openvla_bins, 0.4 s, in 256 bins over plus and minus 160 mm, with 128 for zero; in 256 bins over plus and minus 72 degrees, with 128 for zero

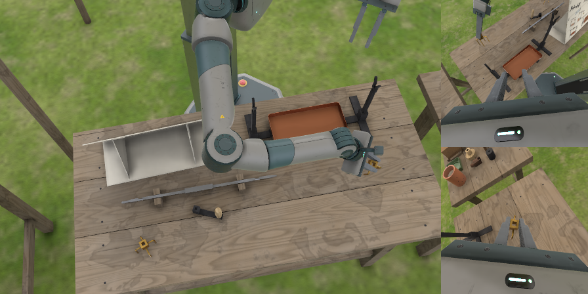R 495 56 1413, 62 26 74, -32 94 -7, 23. L 459 -348 1442, -26 84 47, -90 -39 18, 42. Base. Camera 1492, -5 -44 -90

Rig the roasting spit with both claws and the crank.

129 127 128 128 128 128 26 129 127 129 128 128 128 85 124 123 127
